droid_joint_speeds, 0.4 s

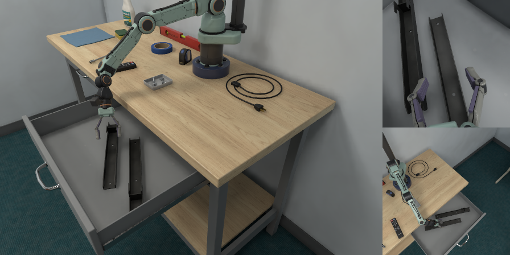R joints 58 91 2 48 -39 23 127, 409 -355 801, 60 16 -78, 27 -96 1, 64. Camera 1168 29 1435, -79 -8 -60, -10 100 -1

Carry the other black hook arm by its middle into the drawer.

[0.08, -0.69, -0.04, 0.65, -0.09, 0.06, -0.01, 0.31]
